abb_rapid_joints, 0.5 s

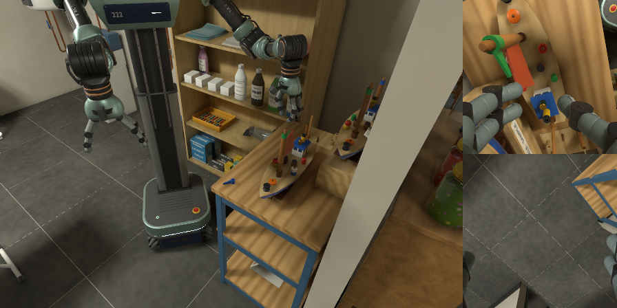R joints 45 -18 64 -13 -110 -82, 614 -87 350, 0 0 -100, 0 100 0, 126, tips 0 -75 146, 12 74 147, -12 74 147. L joints 19 38 89 34 -106 16, 495 471 303, 2 5 -100, -95 -30 -3, 34, tips 0 26 146, 12 -25 147, -12 -25 147. Torso joints 927. Base. Camera 1268 88 785, -77 18 -62, 23 97 0
T_ROB_R: MoveAbsJ [45.5,-17.9,63.9,-13.3,-110.3,-81.7], vmax, fine, tool0;
T_ROB_R: g_MoveTo 126.1;
T_ROB_R: Set_thumb [0.0,-74.9,145.6];
T_ROB_R: Set_index [11.5,73.7,146.7];
T_ROB_R: Set_middle [-11.5,73.7,146.7];
T_ROB_L: MoveAbsJ [18.5,37.8,88.8,34.4,-106.3,15.7], vmax, fine, tool0;
T_ROB_L: g_MoveTo 34.3;
T_ROB_L: Set_thumb [0.0,26.2,145.7];
T_ROB_L: Set_index [11.5,-25.0,146.7];
T_ROB_L: Set_middle [-11.5,-25.3,146.9];
Set_torso [927.4];
Set_base [0.0,0.0,0.0];

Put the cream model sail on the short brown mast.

T_ROB_R: MoveAbsJ [45.6,-17.8,63.6,-13.2,-110.1,-81.7], vmax, fine, tool0;
T_ROB_R: Set_index [11.5,73.6,146.8];
T_ROB_R: Set_middle [-11.5,73.6,146.8];
T_ROB_L: MoveAbsJ [-5.9,55.6,94.9,49.5,-86.8,21.8], vmax, fine, tool0;
T_ROB_L: g_MoveTo 34.4;
T_ROB_L: Set_thumb [0.0,27.2,145.6];
T_ROB_L: Set_index [11.5,-25.1,146.6];
T_ROB_L: Set_middle [-11.5,-25.8,147.1];
Set_base [0.2,-0.1,0.0];
